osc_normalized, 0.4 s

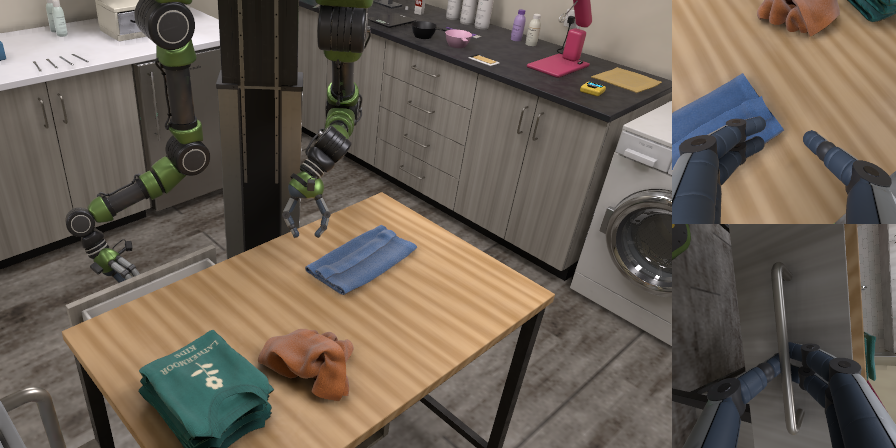R 325 -314 725, 52 77 -36, 29 23 93, 0, tips 0 -5 145, 12 8 146, -12 3 145. L 341 143 932, 57 4 -82, 7 -100 0, 39, tips 0 29 146, 12 -27 146, -12 -27 147. Base. Camera 1674 122 1851, -83 6 -56, 4 100 5

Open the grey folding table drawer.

[-0.176, -0.138, 0.005, 0.000, 0.000, 0.000, 1.00, 0.000, 0.000, 0.000, 0.000, 0.000, 0.000, 0.000, -0.007, -0.005, 0.000, 0.000, 0.000, 0.000, 0.000, 0.000, 0.37, 0.000, 0.000, 0.000, 0.000, 0.000, 0.000, 0.000, 0.000, 0.000, 0.000, 0.000, 0.000]
